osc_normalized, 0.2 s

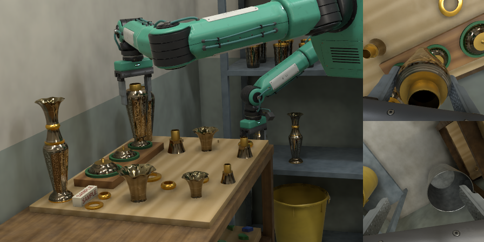R 561 -126 746, 0 0 -100, 0 100 0, 110. L 596 428 1047, 0 1 -100, 23 97 0, 75. Base. Camera -692 1599 1394, 67 -71 -24, -74 -67 -6

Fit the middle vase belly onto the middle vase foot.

[0.000, 0.000, 0.000, 0.000, 0.000, 0.000, -1.00, 0.128, 0.139, -0.044, -0.003, -0.005, 0.169, -0.17, 0.000, 0.000, 0.000]
